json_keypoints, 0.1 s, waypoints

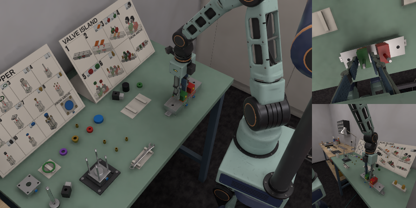R 379 -165 67, 0 0 -100, -15 -99 0, 38. Base. Camera 8 765 1115, 31 -59 -75, -89 -46 0
{"arm": {"points": [379.7, -165.7, 187.1, 383.8, -137.0, 67.1, 375.0, -193.9, 67.1]}, "base": [0.0, 0.0, 0.000]}

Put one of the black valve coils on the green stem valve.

{"arm": {"points": [380.2, -164.0, 229.1, 384.3, -135.4, 109.1, 375.6, -192.4, 109.1]}, "base": [0.5, 0.0, 0.000]}
